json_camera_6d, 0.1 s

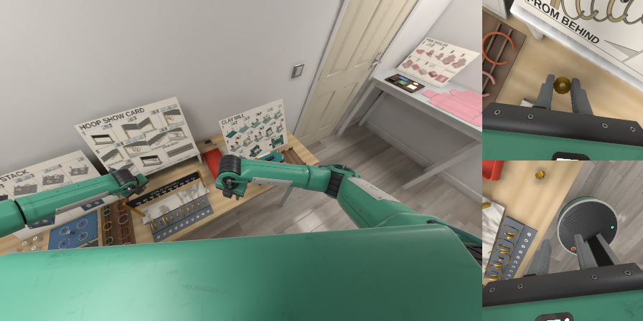R -36 147 676, 0 58 82, 94 28 -20, 37. L -514 147 826, -23 33 91, 66 -63 40, 26. Base. Camera 838, 0 -58 -82
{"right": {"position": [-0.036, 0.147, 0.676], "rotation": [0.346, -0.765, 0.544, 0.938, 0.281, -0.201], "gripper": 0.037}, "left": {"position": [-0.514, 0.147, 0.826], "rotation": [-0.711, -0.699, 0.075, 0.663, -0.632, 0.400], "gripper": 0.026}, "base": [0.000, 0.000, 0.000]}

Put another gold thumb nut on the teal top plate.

{"right": {"position": [-0.036, 0.147, 0.677], "rotation": [0.345, -0.765, 0.544, 0.939, 0.281, -0.201], "gripper": 0.037}, "left": {"position": [-0.513, 0.144, 0.823], "rotation": [-0.712, -0.698, 0.074, 0.662, -0.633, 0.400], "gripper": 0.000}, "base": [0.000, 0.000, 0.000]}
